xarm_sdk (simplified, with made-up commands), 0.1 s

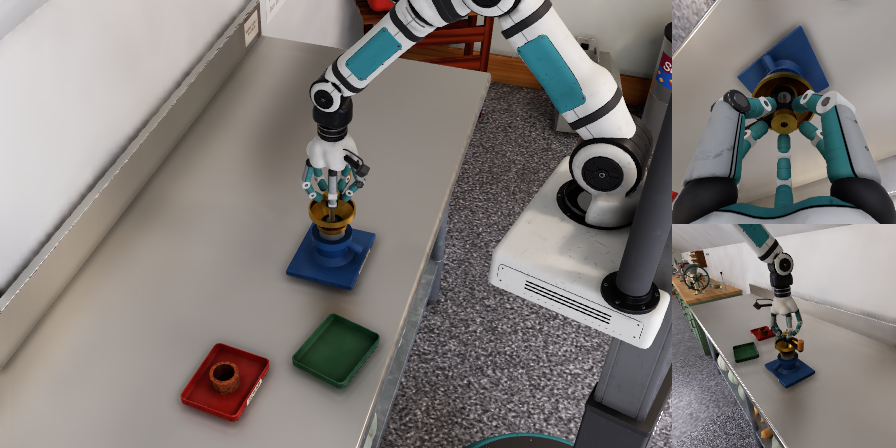R 582 61 186, 0 0 -100, 96 28 0, 42, tips 0 -29 147, 28 -9 146, 17 23 146, -17 23 147, -28 -9 146. Base. Camera -194 1241 1335, 41 -63 -66, -84 -55 0
arm.set_servo_cartesian([581.9, 60.7, 185.5, 179.8, 0.2, 106.4])
arm.set_gripper_position(223)
arm.move_thumb(0.0, -28.7, 146.7)
arm.move_index(27.7, -9.0, 146.5)
arm.move_middle(16.7, 23.1, 146.4)
arm.move_ring(-17.1, 23.5, 146.6)
arm.move_little(-27.6, -9.4, 146.2)
base.move(0.0, 0.0, 0.0)

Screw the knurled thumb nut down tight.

arm.set_servo_cartesian([582.2, 61.3, 185.5, 179.9, 0.2, 133.4])
arm.set_gripper_position(225)
arm.move_index(27.4, -8.4, 146.8)
arm.move_middle(17.0, 23.4, 146.5)
arm.move_ring(-17.1, 23.6, 146.5)
arm.move_little(-27.7, -9.4, 146.2)
base.move(-0.1, -0.1, 0.0)
